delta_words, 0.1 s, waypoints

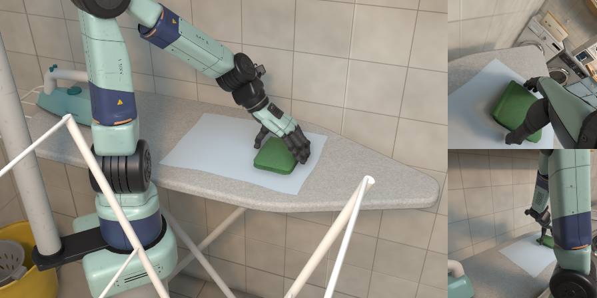R 116 802 1124, 0 100 0, 92 0 -38, 96, tips 15 -16 121, 21 110 122, 4 110 123, -13 111 119, -27 106 101. Camera 1699, -2 58 82, 100 3 0

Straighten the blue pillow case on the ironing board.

R up 21 tipaway 0t500497499i500503499m500503499r500503499l500503498
